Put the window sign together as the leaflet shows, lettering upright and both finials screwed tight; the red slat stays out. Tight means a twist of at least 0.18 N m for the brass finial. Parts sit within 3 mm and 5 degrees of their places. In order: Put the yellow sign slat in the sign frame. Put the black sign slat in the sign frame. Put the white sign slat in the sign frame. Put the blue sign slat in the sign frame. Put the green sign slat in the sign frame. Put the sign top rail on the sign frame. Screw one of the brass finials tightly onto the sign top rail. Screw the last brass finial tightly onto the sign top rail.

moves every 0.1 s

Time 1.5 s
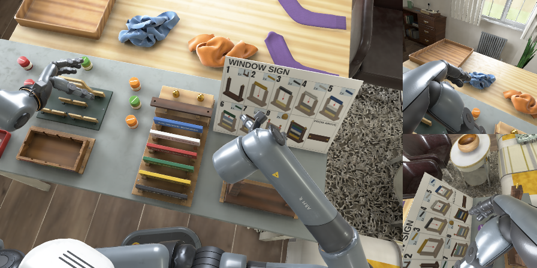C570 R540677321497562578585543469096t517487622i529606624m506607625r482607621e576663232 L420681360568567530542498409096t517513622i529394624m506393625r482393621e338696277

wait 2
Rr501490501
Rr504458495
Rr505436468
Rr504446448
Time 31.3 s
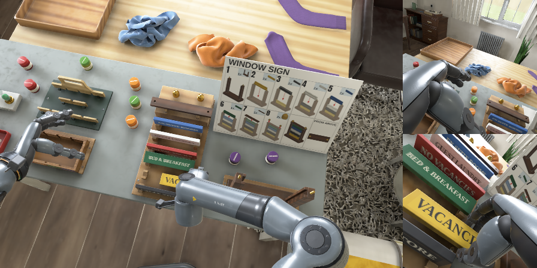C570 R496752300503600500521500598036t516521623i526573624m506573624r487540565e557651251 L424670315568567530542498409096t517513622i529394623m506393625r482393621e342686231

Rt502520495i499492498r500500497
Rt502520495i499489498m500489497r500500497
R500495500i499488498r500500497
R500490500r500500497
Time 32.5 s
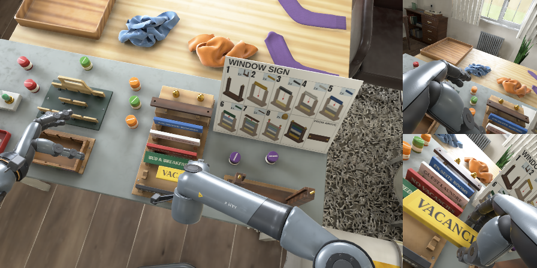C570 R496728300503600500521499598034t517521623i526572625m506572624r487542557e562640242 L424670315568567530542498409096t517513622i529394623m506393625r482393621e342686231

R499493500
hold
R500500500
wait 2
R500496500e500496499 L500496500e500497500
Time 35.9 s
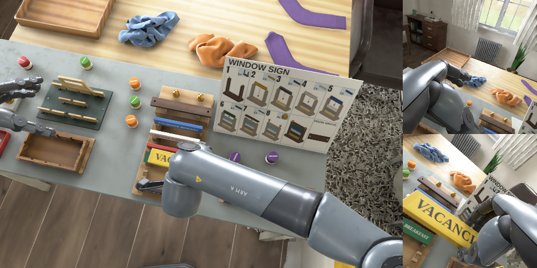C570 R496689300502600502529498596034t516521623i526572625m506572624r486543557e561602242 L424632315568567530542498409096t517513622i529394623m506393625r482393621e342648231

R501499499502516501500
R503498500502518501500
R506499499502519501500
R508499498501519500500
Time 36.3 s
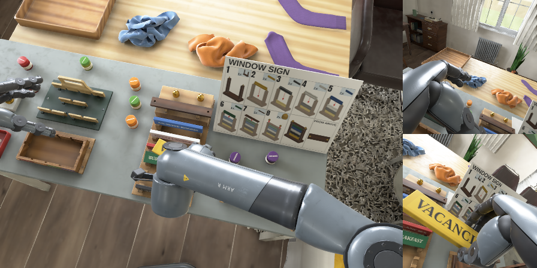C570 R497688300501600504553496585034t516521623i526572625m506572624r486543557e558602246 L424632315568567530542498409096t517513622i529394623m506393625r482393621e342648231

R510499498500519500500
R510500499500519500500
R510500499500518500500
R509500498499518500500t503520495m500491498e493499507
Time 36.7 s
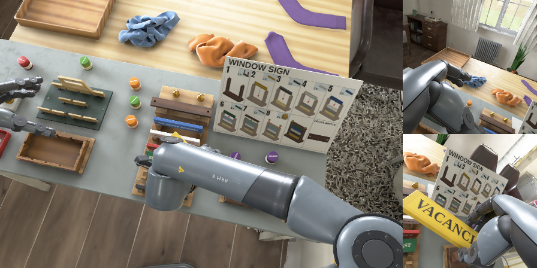C570 R501688300502600504572496569034t516521623i526572625m506572624r486543557e556603249 L424632315568567530542498409096t517513622i529394623m506393625r482393621e342648231

R510499498500519500500
R510499498500519499500
R510500498500519499500
R510500499500519500500
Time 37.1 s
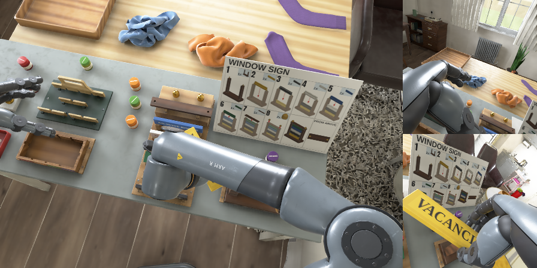C570 R506688299503600503590496543034t517521623i526572625m506572625r486543557e553604251 L424632315568567530542498409096t517513622i529394623m506393625r482393621e342648231

R510500499500518500500
R510500498500518500500
R510500498500519500500
R510500498500519500500
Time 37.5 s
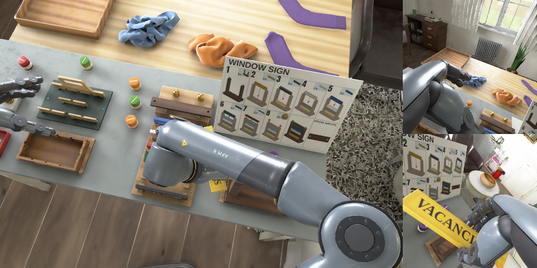C570 R510688298504600502599496517034t517521623i526572625m506572625r486543557e553606253 L424632315568567530542498409096t517513622i529394623m506393625r482393621e342648231

R510500498500519500500
R510500498500519500500
R510500498500518500500
R510499498500518500500
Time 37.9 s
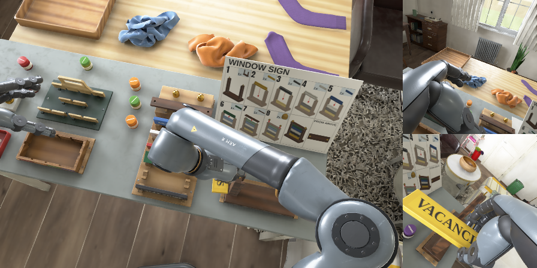C570 R514688297504600501600496492034t517521623i526572625m506572625r486543557e553608253 L424632315568567530542498409096t517513622i529394623m506393625r482393621e342648231

R510499499500519500500
R510500498500519500500
R510500498500518500500
R510500498500518500500e501501499
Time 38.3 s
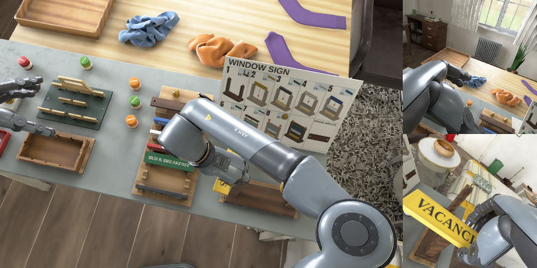C570 R519688296504600500592496462034t517521623i526572625m506572625r486543557e554610253 L424632315568567530542498409096t517513622i529394623m506393625r482393621e342648231

R510500498500519500500
R510499499500519500500
R510499499500519500500
R511500498500519500500
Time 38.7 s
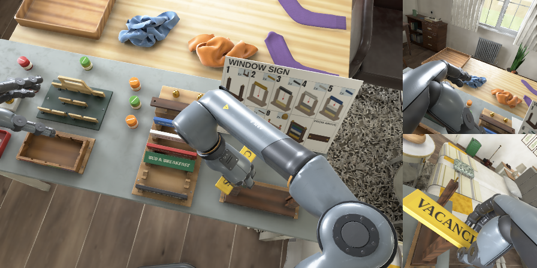C570 R522688296504600499580496440034t517521623i526572625m506572625r486543557e554611253 L424632315568567530542498409096t517513622i529394623m506393625r482393621e342648231

R511500498500519500500
R510500498500518500500
R510501498500518500500
R510500498500519500500
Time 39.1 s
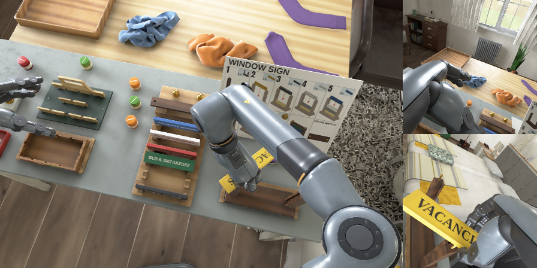C570 R527688295503600497557496418034t517521623i526572625m506572625r486543557e557613251 L424632315568567530542498409096t517513622i529394623m506393625r482393621e342648231

R510500498500519500500
R511501498500519500500
R512501498500519500500
R513502497500518500500
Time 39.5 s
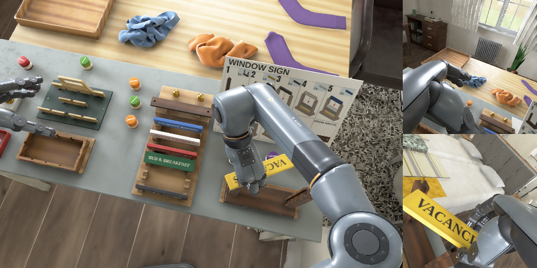C570 R532689294502600496532496405034t517521623i526572625m506572625r486543557e559615249 L424632315568567530542498409096t517513622i529394623m506393625r482393621e342648231

R514502497500518500500
R515502497500519500500
R516503497501519500500
R516503497501518500500e508499490
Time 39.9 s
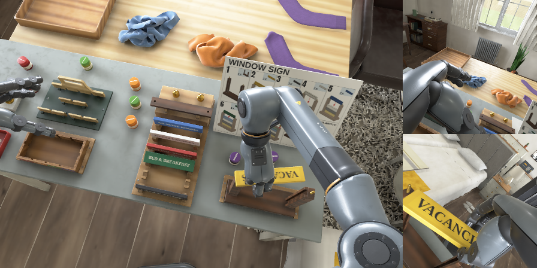C570 R538690293501600496504496400034t517521623i526572625m506572625r486543557e563616245 L424632315568567530542498409096t517513622i529394623m506393625r482393621e342648231

R515503497500517500500
R513502497500515500500
R509502498500511500500
R505501499500506500500
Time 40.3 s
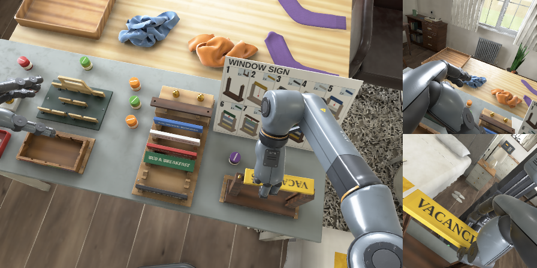C570 R544691292500600496482496402034t517521623i526572625m506572625r486543557e565616242 L424632315568567530542498409096t517513622i529394623m506393625r482393621e342648231

R502501499500503500500
R501500500
hold
hold
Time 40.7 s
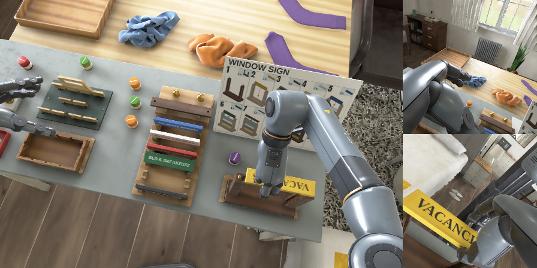C570 R545691292500600496479496402034t517521623i526572625m506572625r486543557e566616242 L424632315568567530542498409096t517513622i529394623m506393625r482393621e342648231

R499505501499500501500
R498511502499501503500
R499517502
R500519501
